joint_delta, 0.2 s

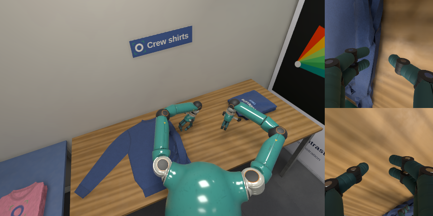R joints 118 60 -70 89 102 -90 -106, 569 -125 133, 4 14 -99, -96 29 0, 33, tips 0 -26 145, 12 24 147, -12 24 146. L joints 134 44 -107 74 -67 102 -7, 538 183 85, -27 42 -87, 47 -73 -50, 30, tips 0 25 146, 12 -23 147, -12 -23 147. Torso joints 363. Base. Camera -392 12 1185, 70 24 -67, 23 -97 -11

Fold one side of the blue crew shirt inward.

R501500501500500499500499t500500500i500500500m500500500 L488507490526493492513500t500500500i500500500m500500500 B500500500
